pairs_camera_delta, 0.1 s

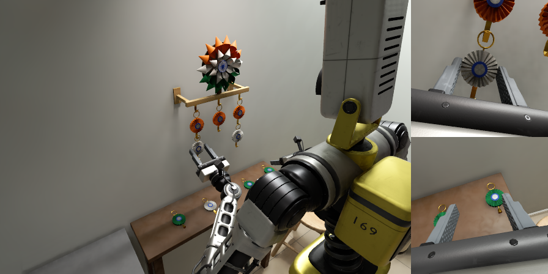R 350 111 1122, -37 14 92, 89 -24 39, 68. L -24 49 899, -52 -69 50, 83 -29 47, 54. Camera 801, -1 -87 -50

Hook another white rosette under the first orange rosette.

R: position x=+0 y=+0 z=+0 | L: position x=+1 y=+9 z=+4 rotation rx=-0.1 ry=+0.0 rz=+0.0 grip=-5
